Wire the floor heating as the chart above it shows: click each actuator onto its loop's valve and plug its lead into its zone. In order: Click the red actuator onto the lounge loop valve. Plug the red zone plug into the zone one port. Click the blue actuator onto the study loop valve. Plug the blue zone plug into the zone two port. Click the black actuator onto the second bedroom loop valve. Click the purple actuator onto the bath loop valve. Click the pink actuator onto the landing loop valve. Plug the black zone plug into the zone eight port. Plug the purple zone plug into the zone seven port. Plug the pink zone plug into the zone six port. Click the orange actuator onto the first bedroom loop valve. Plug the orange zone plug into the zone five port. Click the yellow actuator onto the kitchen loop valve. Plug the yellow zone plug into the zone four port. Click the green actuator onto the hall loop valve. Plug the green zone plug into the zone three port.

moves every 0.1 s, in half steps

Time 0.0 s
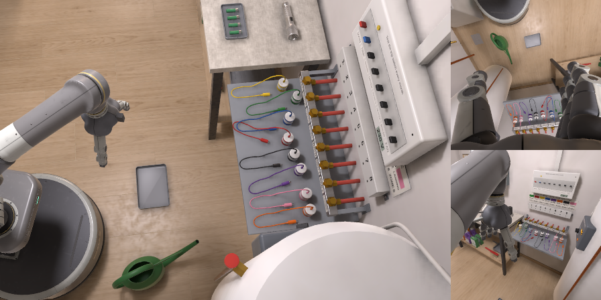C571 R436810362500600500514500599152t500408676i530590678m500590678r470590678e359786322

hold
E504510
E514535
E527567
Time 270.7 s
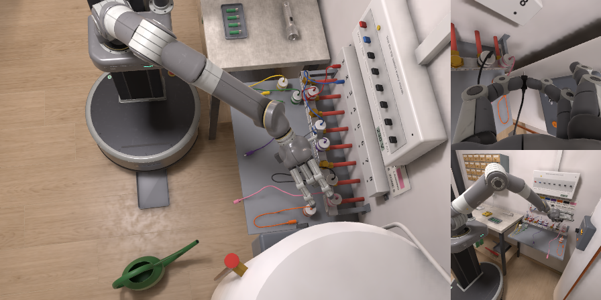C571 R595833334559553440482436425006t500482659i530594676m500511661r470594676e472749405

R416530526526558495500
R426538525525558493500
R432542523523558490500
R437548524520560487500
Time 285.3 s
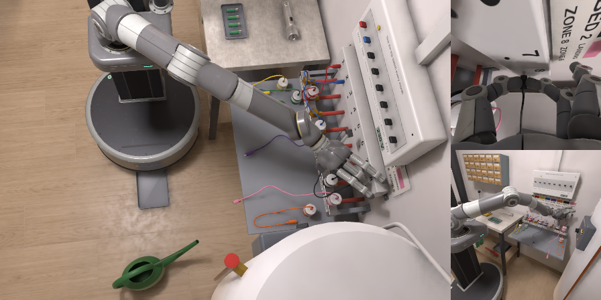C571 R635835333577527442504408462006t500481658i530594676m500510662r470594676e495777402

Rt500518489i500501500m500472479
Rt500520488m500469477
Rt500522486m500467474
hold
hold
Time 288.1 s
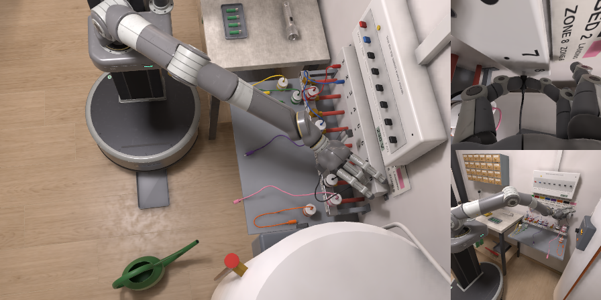C571 R635835333577527442504407462005t500481659i530595676m500509662r470594676e495777402

R502496509
hold
hold
hold
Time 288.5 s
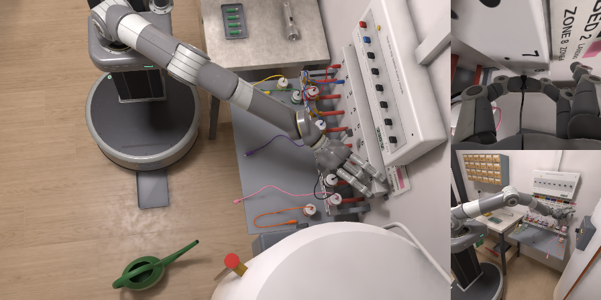C571 R635835334577527442504407462005t500481659i530595676m500509662r470594676e495777402

hold
hold
R502498506503500500500
R504498505504504502500
R502498503507508505500
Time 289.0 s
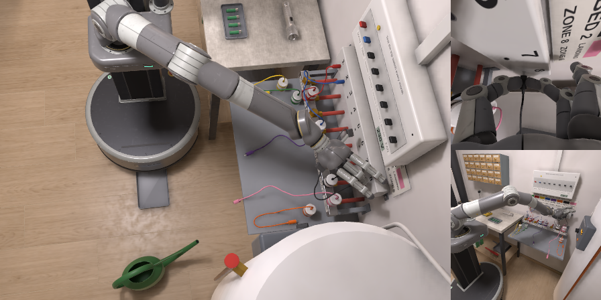C571 R635835333576528441504408461005t500481659i530595676m500509662r470594676e496776404

R501496504508510507500
R501496504511512507500
R504496505512514509500
R504494505510514510500
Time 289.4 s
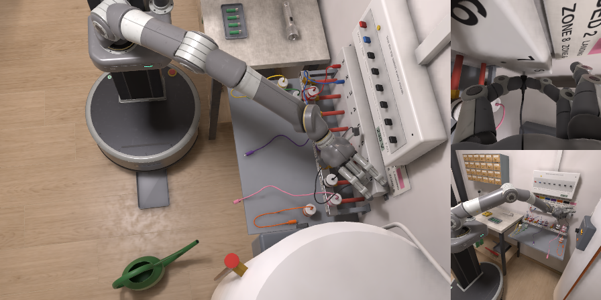C571 R635834334569537437505412454005t500481659i530595676m500509662r470594676e502774412

R504494505509512508500
R504496505507510505500
R502496503505506503500
hold
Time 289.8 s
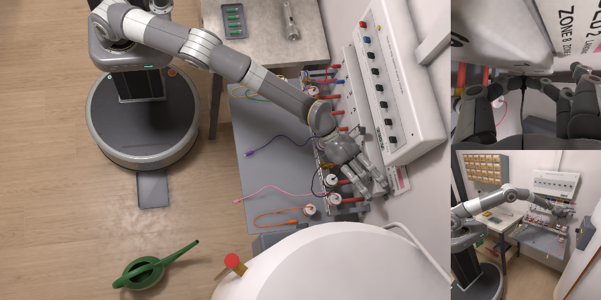C571 R635834334562543435506414449005t500481659i530595676m500509662r470594676e504775414

hold
hold
hold
R507496505
R511496507
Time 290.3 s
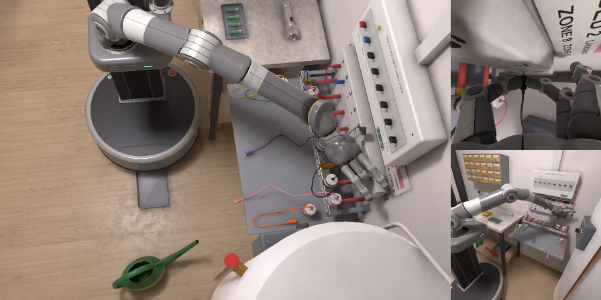C571 R635834334562544435506415448005t500481659i530595676m500509662r470594676e504775414

R515496509
R516496508
R513496507
R513496507
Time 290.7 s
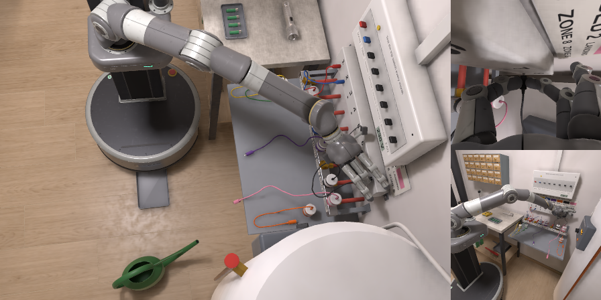C571 R635834334561544434506415448005t500481659i530595676m500509662r470594676e505776414

R515496509
hold
R505498503
hold
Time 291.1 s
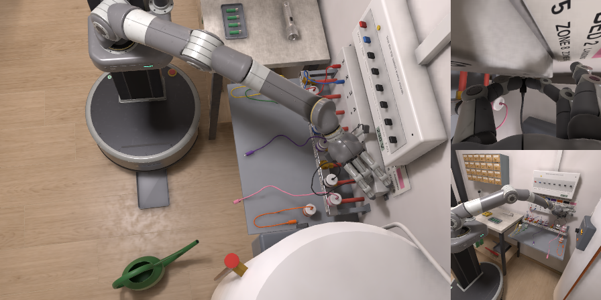C571 R637834335562544435506415448005t500481659i530595676m500509662r470594676e505777414

hold
hold
R503500500500498497500
R502500499501494494500
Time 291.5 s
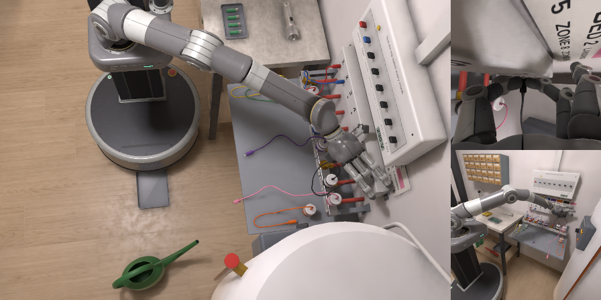C571 R637834335563543435506415448005t500481659i530595676m500509662r470594676e505777414

R502500499501490494500
R502500499501488494500
R503500498501488492500
R503500498501488492500
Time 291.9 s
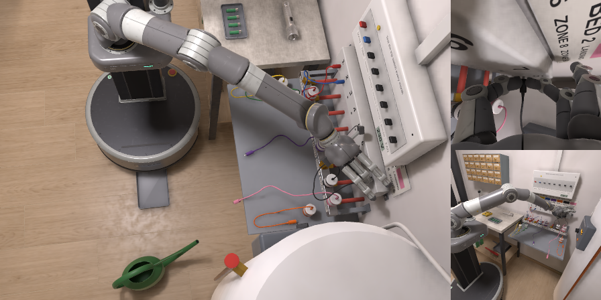C571 R637834335570540441506414448005t500481659i530595676m500509662r470594676e503774413

R503500498501490494500
R504500499502492496500
R507500499
R508500501500498497500
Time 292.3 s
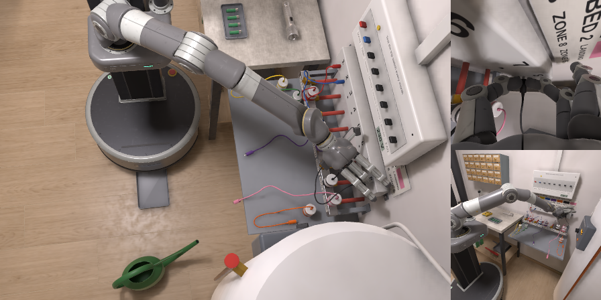C571 R637834335574539445506415448005t500481659i530595676m500509662r470594676e501774410

hold
hold
hold
R506500501t500520487i500498500m500470478r500499501
R502500499t500517490i500496501m500475483r500497502
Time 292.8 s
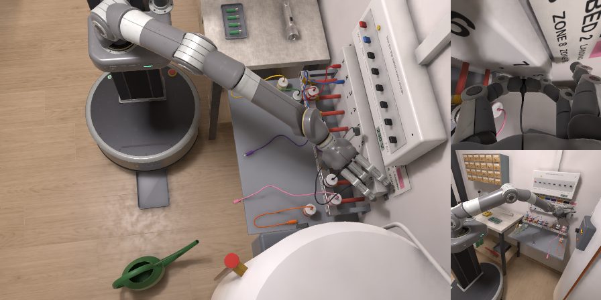C571 R637834335574538445506415448005t500481659i530594677m500509662r470594676e500774409

R500500500t500514492i500496502m500480487r500495502
R500500500t500510494m500485491
R497500500t500508495i500500501m500488493r500499500
Rt500507496i500502499m500490495r500503499
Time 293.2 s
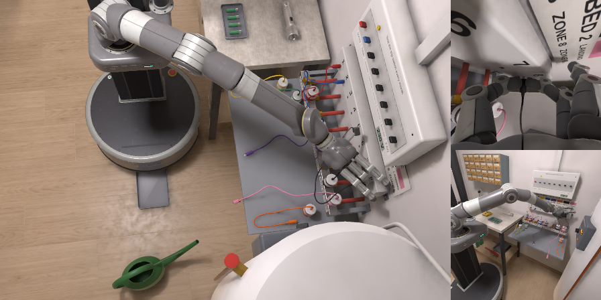C571 R637834335575538446506415448005t500481660i530591678m500509662r470590678e499774409

R494500499t500506497i500504498m500492496r500505498
R492500499t500505497i500509496m500494497r500509496
Ri500512494r500512494
Ri500512494m500493496r500512494
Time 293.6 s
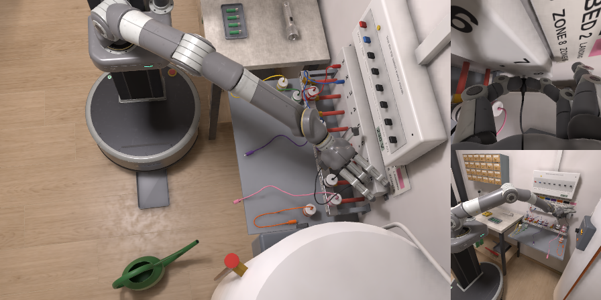C571 R636834335575538446506415448005t500481659i530597675m500509662r470597675e499773408

Ri500509495r500510495
Ri500507496r500507496
Ri500505497r500505497
Rt500504498i500504497m500494496r500504497
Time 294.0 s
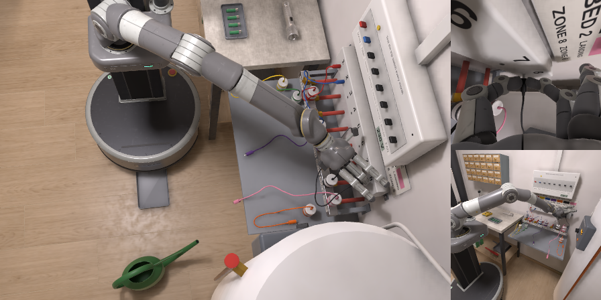C571 R635834334575538445506415448005t500481659i530609669m500509662r470609669e498773408

Rt500505498i500504497m500492496r500504497
Rt500508496i500502499m500488493r500502499
Rt500511494i500496502m500483489r500496502
Rt500512493i500493504m500481487r500492505
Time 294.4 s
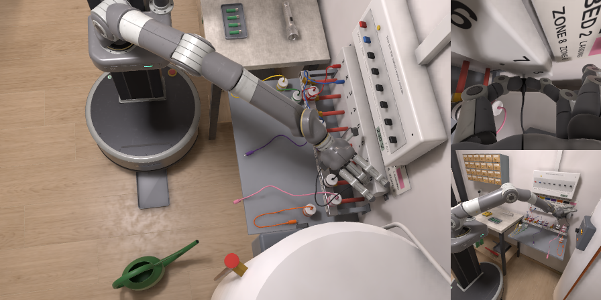C571 R635834335575538445506415448005t500481659i530613667m500509662r470613666e498773408

Ri500493504r500492505
R501498502i500492505r500492505
Ri500492505r500492505
Rt500513492i500492504m500479486r500493503
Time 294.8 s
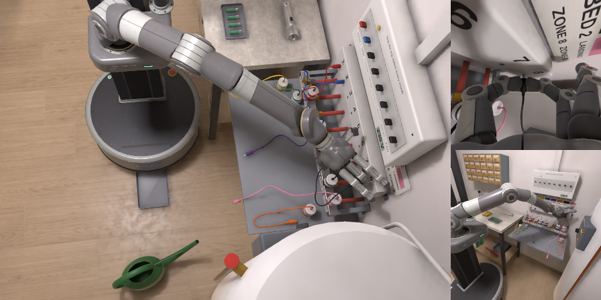C571 R635834335575538445506415448005t500481659i530602673m500509662r470601673e498773408

R503498500t500515491i500496502m500476484r500496502
R504498502t500517490i500497501m500474481r500497501
R507498502t500519488i500497501m500471478r500498501
R507498502t500521486m500469475
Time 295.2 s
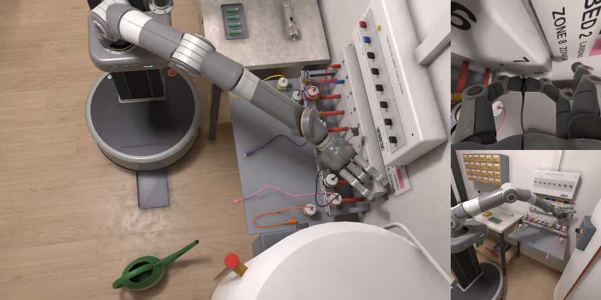C571 R636834334575538445506415448005t500481660i530596676m500509662r470596676e499773409

R508500504t500523484m500467472
Rr500499500
R508498504
R510498503
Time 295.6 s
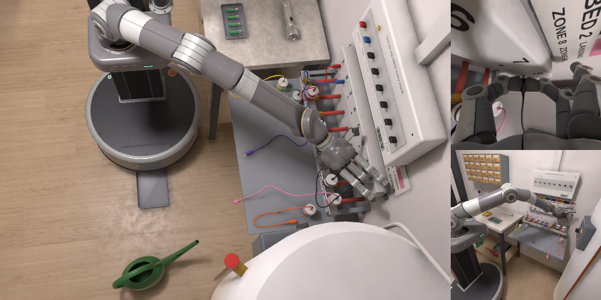C571 R636834334574538445506415448000t500485658i530595676m500502658r470595676e499773409

R510500503t500520487m500476480
hold
Rt500518489
hold
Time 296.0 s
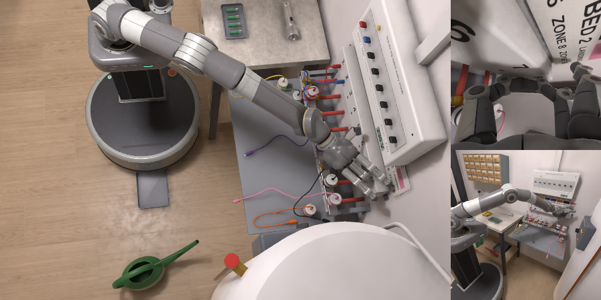C571 R638834335575538446506415448000t500486657i530595676m500502658r470595676e500774410

hold
Rt500518488
Rt500517489i500497501m500477482r500497501
Rt500513491i500491503m500482486r500491503
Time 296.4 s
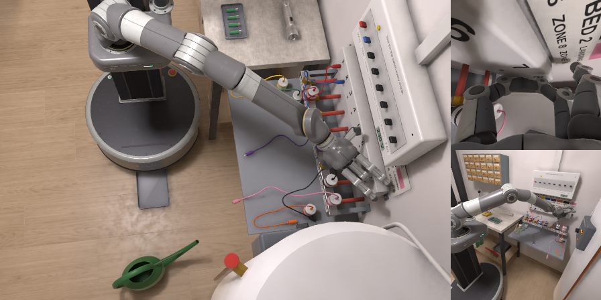C571 R638834335575538445506415448000t500486657i530594676m500502658r470594676e500774410

Rt500509494i500491503m500488490r500491503
Rt500505496i500491503m500493494r500491503
Rt500501498i500491503m500499498r500492503
Rt500497500i500495502m500504501r500495502
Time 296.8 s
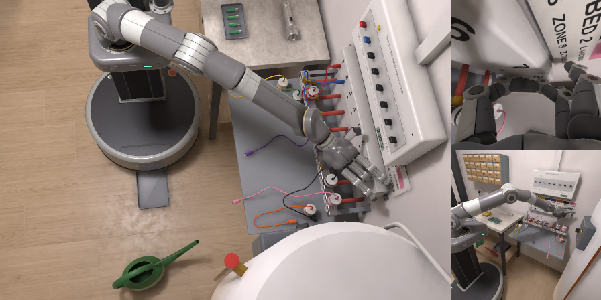C571 R637834335575538445506415448000t500485656i530583680m500504657r470583680e500774410

Ri500510497m500504502r500509497
Ri500519493r500519493
Rt500504498i500522490m500494497r500522491
Rt500512493i500515493m500482487r500515493
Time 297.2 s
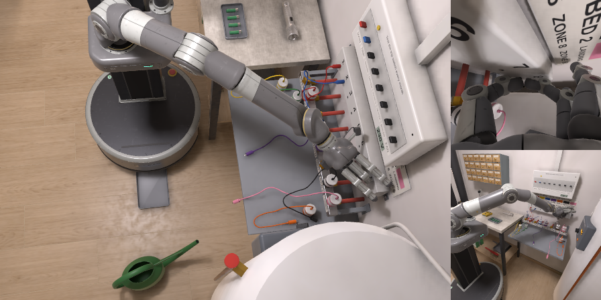C571 R637834335575538445506415448000t500484656i530598675m500506658r470598675e500774410

R494498499t500495501i500522486m500513502r500522486
R476498496t500486503m500522504r500519486
R455496495501502502500t500486503i500515488m500521504r500515489
R435494495506506501500i500509492r500509493
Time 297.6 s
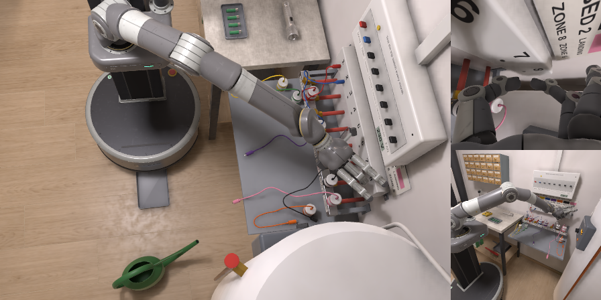C571 R632834334574538445506415448022t500476657i530619661m500522660r470620660e496770407

R429496500511512501500t500496500m500504500
R436502502517520505500t500499500i500502499e491444540
R445506505522528505500m500499500e507452553
R452506510524530504500t500501501i500501500e498468530
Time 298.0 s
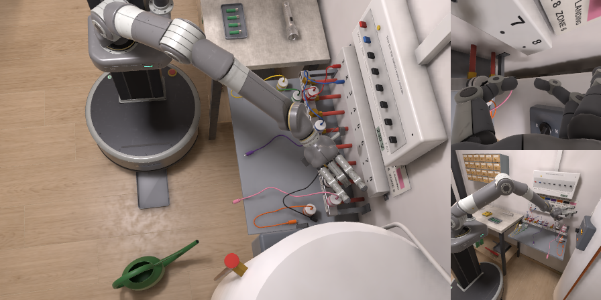C571 R618834335565546440499422438030t500472657i530624657m500525660r470625657e491759412

R443512509527534505500e482480499
R432518510535542506500t500501500e474486487
R431522516541546503500t500501500m500499500e481490492
R435530518543548499500t500501500e489494496
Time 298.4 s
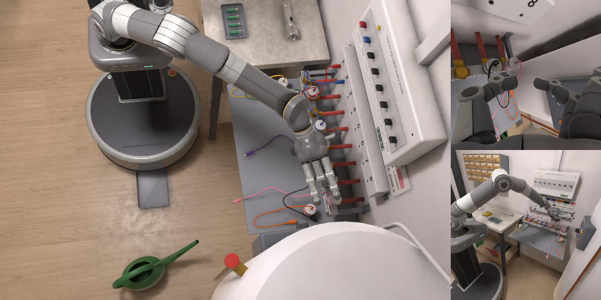C571 R604838337546563437479439424028t500473658i530625656m500524660r470625657e487755411

R438534516542550495500e490500487
R440536514542550492500e487504480
R443538515543548489500
R446540515540546486500
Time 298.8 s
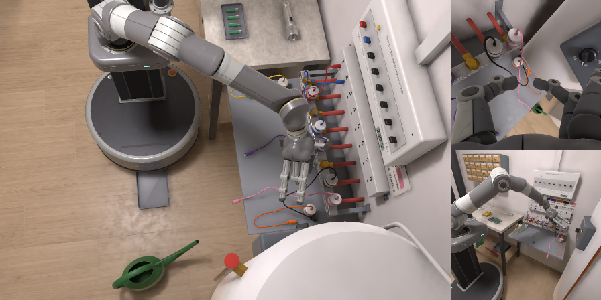C571 R590846341529579446446467423027t500474658i530625657m500524660r470625657e483755408

R456534512533540487500
R466526509524530489500
R479516506513518494500
R494506502506506498500
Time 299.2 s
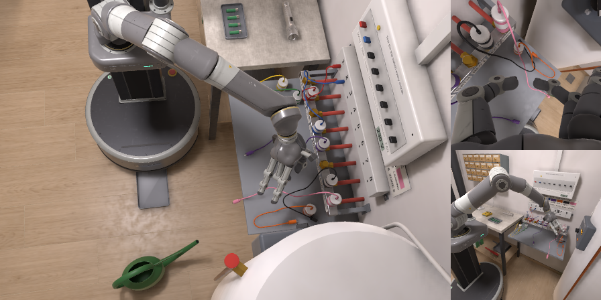C571 R582852343525585454427485433027t500474658i530625657m500524660r470625657e480754407

R500502500
R499500498
hold
hold
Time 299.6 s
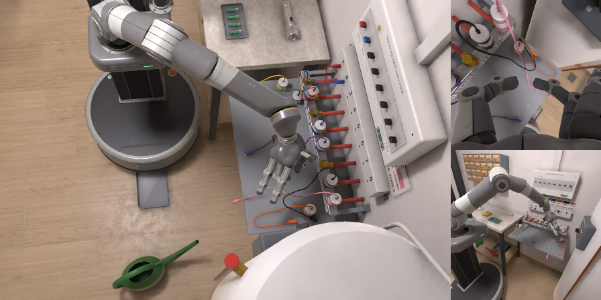C571 R582852343525586455427487433027t500474658i530625657m500524660r470625657e480754406

R500500500498498501500t500499500m500501500
R496498498495492507500
R490496497491484515500
R486494496487472523500
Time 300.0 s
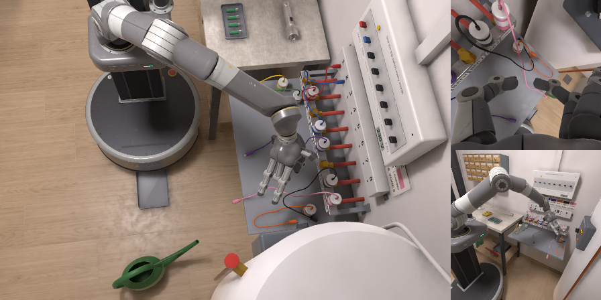C571 R581852342523585454432480429028t500473658i530625657m500525660r470625657e480754406

R482494494481462528500
R478496492475458530500
R478496492472456529500
R478498492468456528500
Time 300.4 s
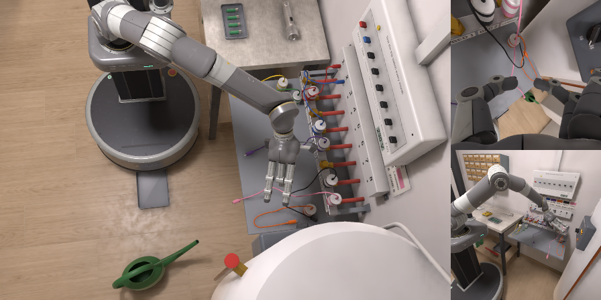C571 R577851340520581445464454419029t500473658i530625657m500525660r470625657e478752407

R477500490466458524500
R477504490466456522500
R477508487466456519500
R478512485468460515500e494482518
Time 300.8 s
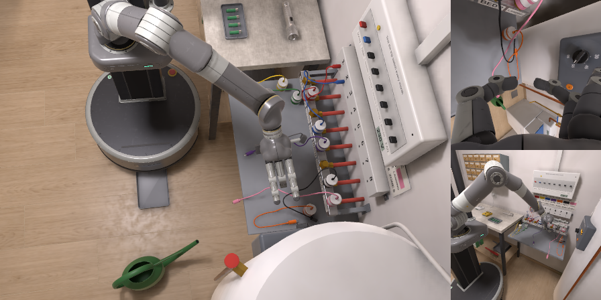C571 R572851338528569434502431428029t500473658i530625657m500525660r470625657e476747410

R482516486470462511500
R486520486476464509500e482502484
R488528484481464505500e463518450
R490532485482462504500e446532428
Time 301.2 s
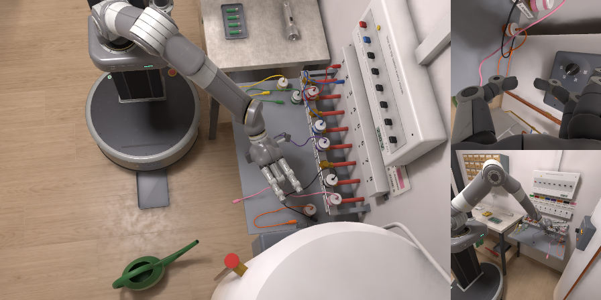C571 R569855335540560431523420444029t500473658i530625657m500525660r470625657e472748407

R496534488486458501500e430544415
R501538489490456500500e428554415
R503542488493454501500e422566414
R506548488494450499500
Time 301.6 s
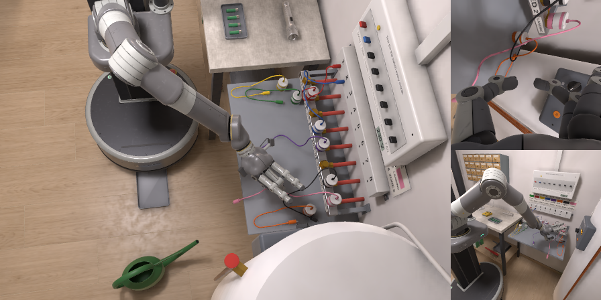C571 R569865333562555444543417465029t500473658i530625657m500525660r470625657e457758390

R507552487496448501500
R506544488498456501500
R505532491501466502500
R503518495500480500500
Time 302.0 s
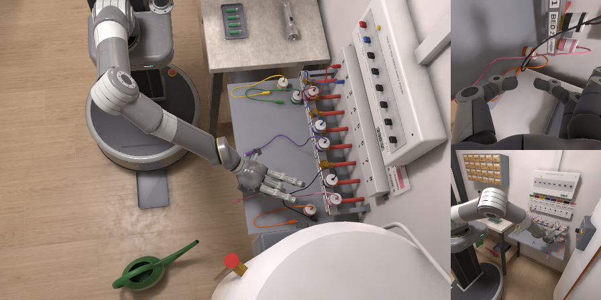C571 R571875332575556465553417482029t500473658i530625657m500525660r470625657e445774377

hold
hold
hold
hold
